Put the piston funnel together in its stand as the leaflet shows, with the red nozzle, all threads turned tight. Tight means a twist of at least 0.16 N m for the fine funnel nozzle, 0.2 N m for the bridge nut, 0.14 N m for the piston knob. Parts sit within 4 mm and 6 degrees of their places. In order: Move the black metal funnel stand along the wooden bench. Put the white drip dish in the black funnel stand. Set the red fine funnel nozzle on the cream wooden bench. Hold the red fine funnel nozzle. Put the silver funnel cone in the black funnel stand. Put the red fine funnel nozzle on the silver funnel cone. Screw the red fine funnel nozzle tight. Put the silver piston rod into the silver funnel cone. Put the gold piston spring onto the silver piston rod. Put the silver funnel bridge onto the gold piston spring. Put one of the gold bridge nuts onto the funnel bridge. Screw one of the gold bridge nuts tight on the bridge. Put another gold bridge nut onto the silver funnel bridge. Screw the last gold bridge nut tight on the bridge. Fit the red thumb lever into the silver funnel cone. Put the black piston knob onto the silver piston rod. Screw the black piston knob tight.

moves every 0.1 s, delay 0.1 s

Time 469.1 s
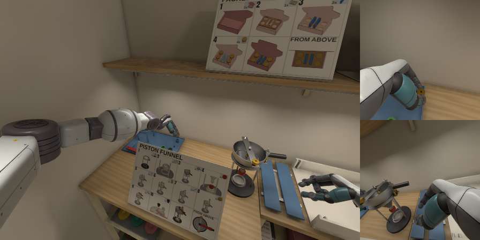C532 R622632331432565535545500589010t521537653i523580654m508554593e669541192 L497643439558582499504496400010t522464653i523423655m509445585e393570330

L536463478495493500500m500500499
L537464477495493500500
L539465477496493500500m500500498e512483508
L540466476498493501500e515483509
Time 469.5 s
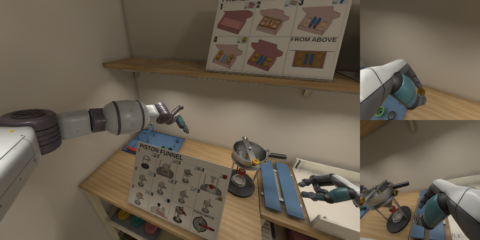C532 R622632331432565535545500589010t521537653i523580654m508554593e669541192 L512628430558581500514490401009t522464653i524423656m509445584e395563332

L541470474500491501500e518486509
L543472472502488501500e522491510
L544474471504487501500e528493512
L546477470504486501500e535494513
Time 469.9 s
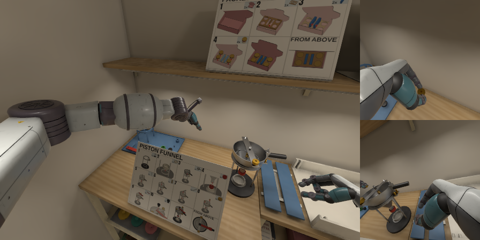C532 R622632331432565535545500589010t521537653i523580654m508554593e669541192 L529615420557581510529492405009t522464653i524423656m509445583e401557335

L547481470504487501500e541494513
L548484470504488501500e547495513
L548489470502492501500e548496512
L549491470501496501500e547497510
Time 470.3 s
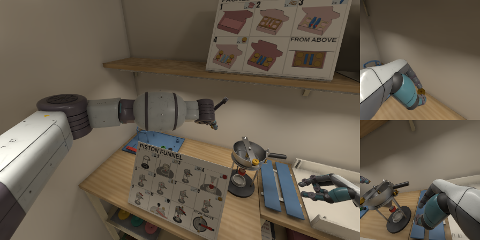C532 R622633331432565535545500589010t521537653i523580654m508554593e669541192 L547608408554581525545498411009t522464653i524423656m509445583e417555340

L549493471500498501500e547497508
L549496471500498501500t501495499e549499506
L549498472500498501500m500500501e550500504
L547497473e548500502
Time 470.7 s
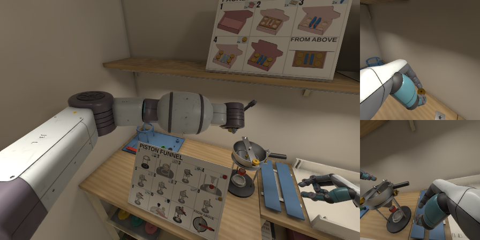C532 R622632331432565534545500589010t521537653i523580654m508554593e669541192 L567605396552581527548498413010t522464653i524423656m509445583e436554344

L537498478501499501500m500500502e538500501
L524499485e526500500
L511500493
hold
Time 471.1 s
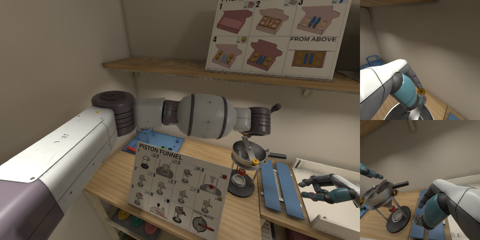C532 R621632331432565535545500589010t521537653i523580654m508554593e668541192 L580604388551581529550500413010t522464653i524423656m509445585e451554344

hold
hold
L501502499
L501504499
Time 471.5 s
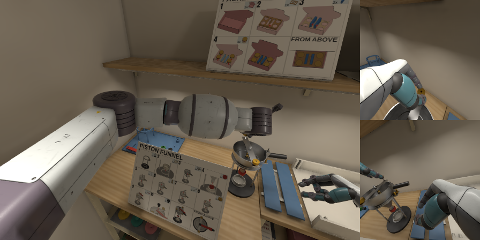C532 R622632331432565535545500589010t521537653i523580654m508554593e669541192 L580604388551581529550500413010t522464653i524423656m509445585e452554344

hold
hold
hold
hold
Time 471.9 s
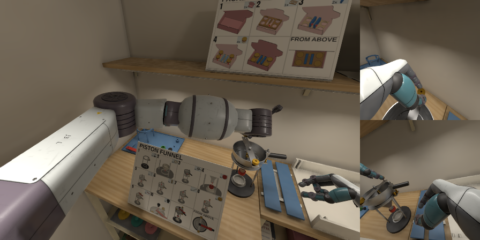C532 R622632331432565535545500589010t521537653i523580654m508554593e669541192 L580605388551581529550500413010t522464653i524423656m509445585e452555344

L500501500
L500502500
L500502500
L500502499
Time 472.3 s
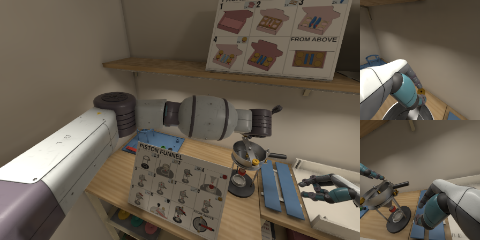C532 R622632331432565535545500589010t521537653i523580654m508554593e669541192 L580606388551581529549500413010t522464653i524423656m509445585e452555344

hold
hold
L500501500
L501501500
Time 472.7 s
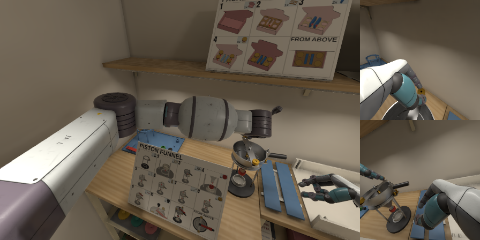C532 R622632331432565535545500589010t521537653i523580654m508554593e669541192 L580606387551581529549500413010t523464653i524423656m509445585e452555344

L500502501
hold
hold
L500501499
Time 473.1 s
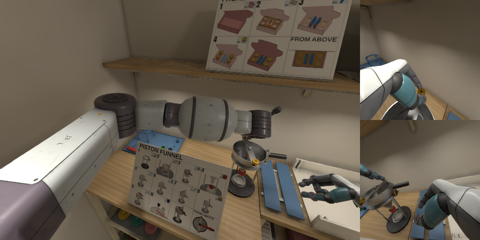C532 R622632331432565535545500589010t521537653i523580654m508554593e669541192 L580607388551581529549500413010t523464653i524423656m509445585e452556344

L500502499
L500502500
hold
L500500500
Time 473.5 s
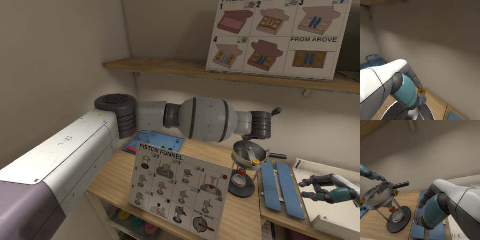C532 R622632331432565535545500589010t521537653i523580654m508554593e669541192 L580608388551581529549500413010t522464654i524423656m509445585e452556344

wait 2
L499500501500505500500
L499500502500511500500e484496501
L498500502500516500500
L498500503500519499500
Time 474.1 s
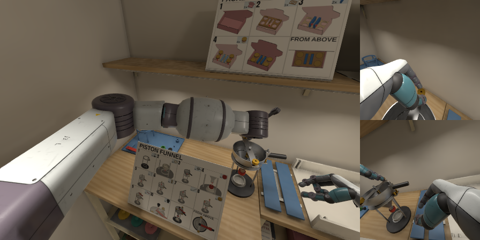C532 R622632331432565535545500589010t521537653i523580654m508554593e669541192 L580608388552581525543500410010t523464654i524423656m509445585e449556344

L498500503500521499500t501493499i501506498m500500499e472498499
L499499503500521499500i501507498m500500498
L499499503500521499500t500492498i501508498m500500497
L499500503500521499500t500491498m500500497e479497499
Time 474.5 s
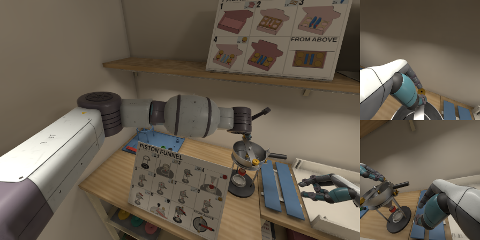C532 R622632331432565535545500589010t521537653i523580654m508554593e669541192 L581608388557581510518500402010t523465654i524424655m509445584e440555344

L499499503500521499500m500500497
L499499503500521499500m500499497
L500500503499521499500i501509497
L500499503499520499500e493490499
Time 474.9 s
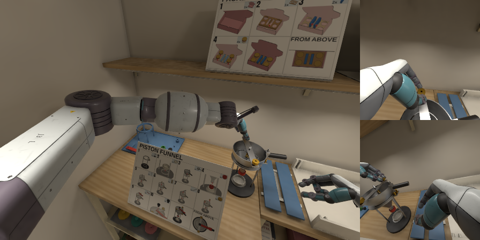C532 R622632331432565535545500589010t521537653i523580654m508554593e669541192 L581608388558581494489500401009t523464654i524423656m509445580e433553343

L500499503500520499500
L500499503500521499500
L500499503500521499500
L501499504500520499500
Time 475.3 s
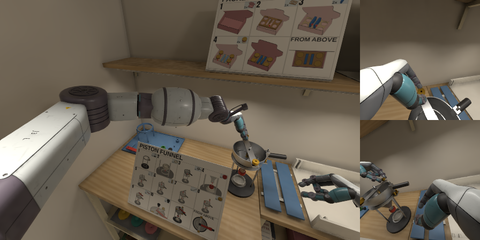C532 R622632331432565535545500589010t521537653i523580654m508554593e669541192 L581608389553581477461500408010t523464654i523423655m509444579e431550343

L501499504500520499500
L502499503500520499500
L502499503500521499500
L503499502500521499500
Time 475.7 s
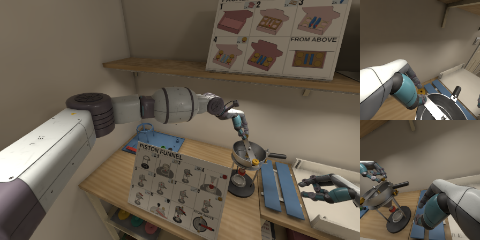C532 R622632331432565535545500589010t521537653i523580654m508554593e669541192 L581608389545581463437500422010t523464654i524424655m509444579e434557343

L502499502499520499500i501508498
L503499502500520499500e529515499
L502499502500520500500i501509498
L503499501500521500500m500500499
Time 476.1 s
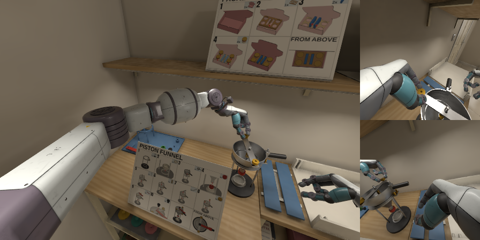C532 R622632331432565535545500589010t521537653i523580654m508554593e669541192 L581608390533581452417500444010t523464654i523423655m509444579e444567343

L503500501500520500500
L503500501500520500500
L503500501500518500500
L503499500500515501500e542488495
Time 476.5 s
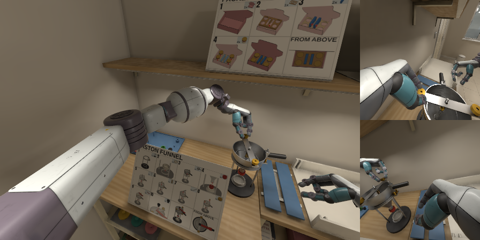C532 R622633331432565535545500589010t521537653i523580654m508554593e669541192 L582608390519581445405501469010t523464654i523423655m509444579e460569342

L502499500500509501500
hold
hold
hold
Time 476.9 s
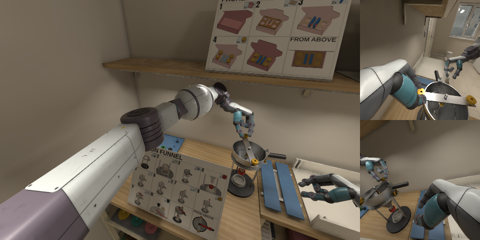C532 R621633331432565535545500589010t521537653i523580654m508554593e668541192 L582608390510581442402500483010t523464654i523423655m509444578e471566340

Lt501493498i501508498
Lt501494499i501506499
Lt500498500i500502500
Lt500501500i500500499
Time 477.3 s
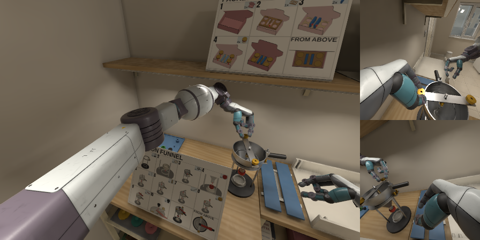C532 R622632331432565535545500589010t521537653i523580654m508554593e669541192 L582608390510581442402500483010t523464654i523423656m509444578e471566340

Li500500499
Lt500501500i500499500
Lt500501500i500499500
Lt500503500i499497500
Lt500504500i499496500
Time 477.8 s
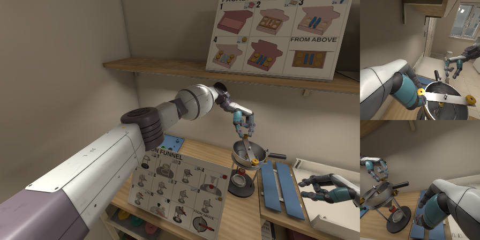C532 R622632331432565535545500589010t521537653i523580654m508554593e669541192 L582608390510581442402500483013t522466654i523421655m509444578e471566340

Lt500502500m500500502
Lt500499500i500498500m500501507
Lt500497499i500500499
hold
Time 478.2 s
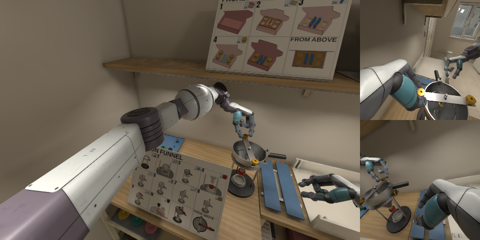C532 R622633331432565535545500589010t521537653i523580654m508554593e669541192 L582608390510581442402500483017t522468654i523417655m509445583e471566340

L499500500500499500500m500502505
L499500500503491501500t499500500m499501505
L498500499506483502500m499501505
L495499498508477502500e438489509
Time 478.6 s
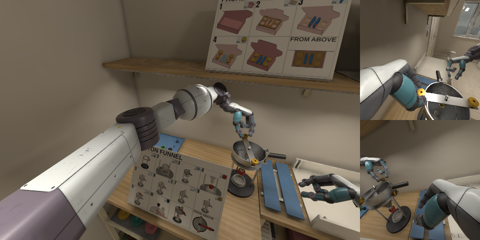C532 R621633331432565535545500589010t521537653i523580654m508554593e668541192 L582608390513583445403499475014t522467653i523418655m509447589e467566341

L495498497505472501500m500499503e440476507
L495499497502468500500t500499500e447467504
L497500497500469500500e459463502
L498500497500474499500
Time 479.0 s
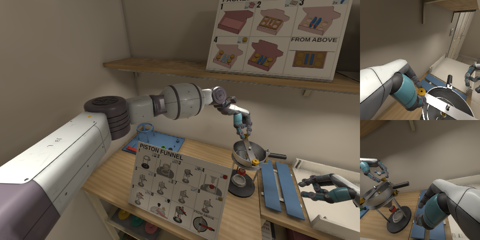C532 R622632331432565535545500589010t521537653i523580654m508554593e669541192 L582608390530586459420499440014t521466653i523418655m508446592e445558344

L498500498500478499500
L498499498500479500500
L497498498500479501500e498459496
L498501496500479501500e499477497
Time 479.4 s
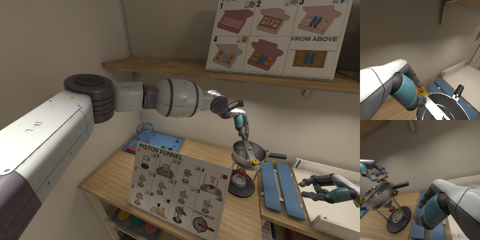C532 R622632330432565535545500589010t521537653i523580654m508554593e669541192 L581608389542586470443499418014t521466653i523418655m508446592e437542343

L499501496500479500500e496499499
L500501497500478500500e496516502
L499500498500477501500e498528502
L499500497500470501500e507530502
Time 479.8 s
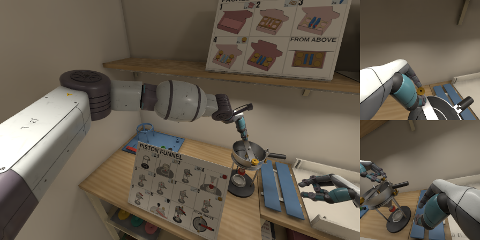C532 R622633331432565535545500589010t521537653i523580654m508554593e669541192 L581608389549586484470499405014t521466653i523418655m508446592e436539343

L500500496500462501500
L501500494501456501500
L503500493501455502500e552502501
L504500494501458502500e556500499
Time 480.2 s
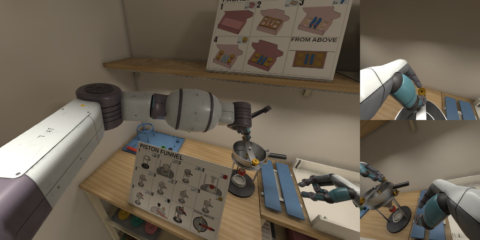C532 R622632331432565535545500589010t521537653i523580654m508554593e669541192 L580608388551585511523499403014t521466653i523418655m508446592e443549344

L503501496500464502500e554501497
L501502498500476502500
L500501499500489502500
hold
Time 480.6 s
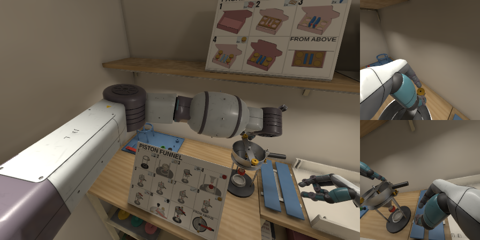C532 R621633331432565535545500589010t521537653i523580654m508554593e668541192 L580608388542585531561500420014t521466653i523418655m508446592e460549343

hold
Lt500499500
L500500500t500495500i500504500
hold
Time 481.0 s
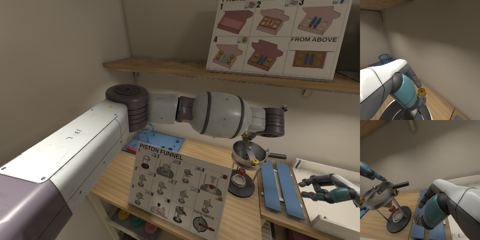C532 R622632331432565535545500589010t521537653i523580654m508554593e669541192 L581608387541586532561500421014t521466653i523418655m508446592e462549343

Lt500500499i501504500
L499500501t500501500i500505500
Lt500496499i500502499
Lt501491499i501504499m500500498
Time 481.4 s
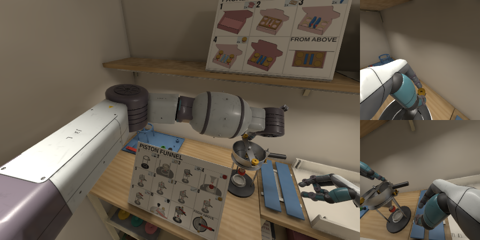C532 R622632331432565535545500589010t521537653i523580654m508554593e669541192 L580608388541586532561500421011t521466653i523422655m508446593e462549343

Lt501487497i501506498m500501496
Li501507498
Lm500500496
Li501508498m500500496
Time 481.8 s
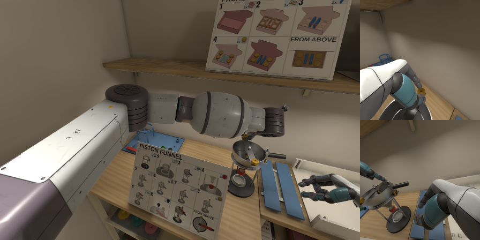C532 R622632331432565535545500589010t521537653i523580654m508554593e669541192 L580608387541586531561500421008t521463653i524422654m509446589e462549343

Lm500500496
Lt502490498m500500496
L499500501500507500500
L499500503500516500500m500500496
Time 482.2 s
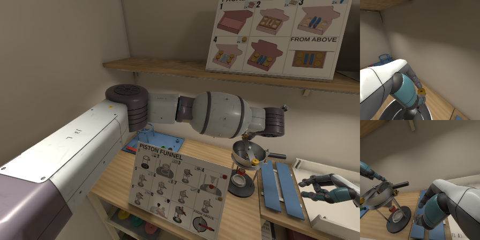C532 R622632331432565535545500589010t521537653i523580654m508554593e669541192 L581608387541586531561500421008t521463653i523422655m509446584e462549343

L497500504500524500500e465496503
L497500505500529499500m500499497e459496502
L498500505500532499500e458498501
L499500505500533499500e460500500
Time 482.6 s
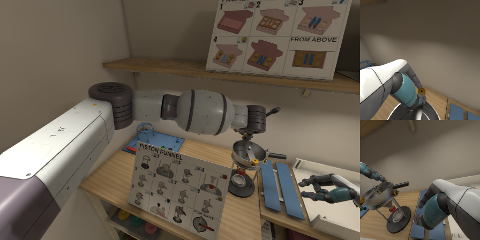C532 R622632331432565535545500589010t521537653i523580654m508554593e669541192 L581608388548586516530500405009t522463653i523423654m509445580e451548344

L499500505499533499500t499489497m500499499e465500499
L500500505499533499500e471499498
L500500504499533498500e479497498
L500500504500532498500e487491499
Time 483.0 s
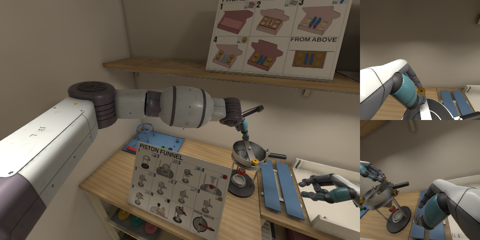C532 R622632331432565535545500589010t521537653i523580654m508554593e669541192 L581608389549587492485500401009t522462653i523422655m509444579e438547344

L501499504500529498500e495491499
L501499504500526499500e500501500
L502499504500524499500e503515501
L502500503500523499500e506524501
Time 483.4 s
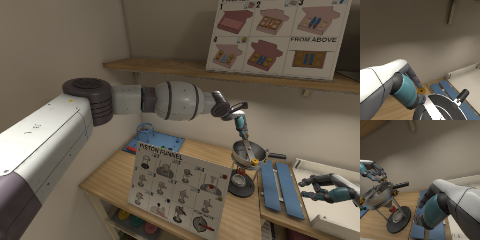C532 R622632331432565535545500589010t521537653i523580654m508554593e669541192 L581608389543587474448500414008t521461653i523421655m509444579e435545344

L502499503499524499500e511527501
L503499503499525499500t500492498
L504500502499528499500
L504499502500531499500
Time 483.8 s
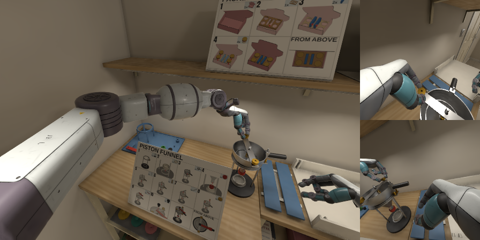C532 R622632330432565534545500589010t521537653i523580654m508554593e669541192 L581608390532586460423499437008t521461653i523421655m509444579e440555344

L505500502500533499500
L505500501500531499500e560509495
L505500500499527500500e561499493
L504499499500521500500e553495492
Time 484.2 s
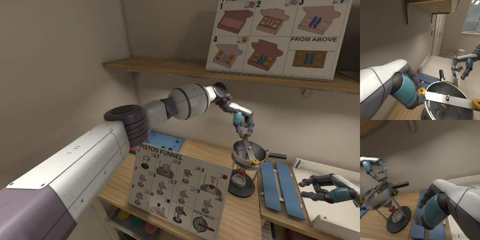C532 R622632331432565535545500589010t521537653i523580654m508554593e669541192 L582608390513586451403500475008t521461653i523421655m509444579e458565342

L502500499500512500500e533497494
hold
Lt501493498i501508498
L499500500500500501500t501496499i501505499
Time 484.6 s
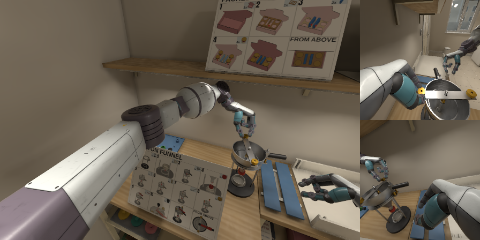C532 R622633331432565535545500589010t521537653i523580654m508554593e669541192 L582608390506586449401501490008t521461653i523421655m509444579e472564340

Lt500497499i500504499m500500502
Lm500501503
Lm500501503
Lt500497499i500503499
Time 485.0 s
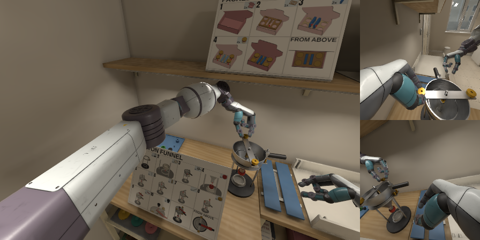C532 R622633331432565535545500589010t521537653i523580654m508554593e669541192 L582608390505586449401500490009t521462653i523421655m509445581e473564340

Lt500498500i500501500m500499500
Lt501500500i500499500m500499498
Lt500501500
Lt500501500i500499500m500500499
Lt500501500i500499500
Lt500501500
Lt500501500i500499500
L500500500500499500500t500501500m500501502
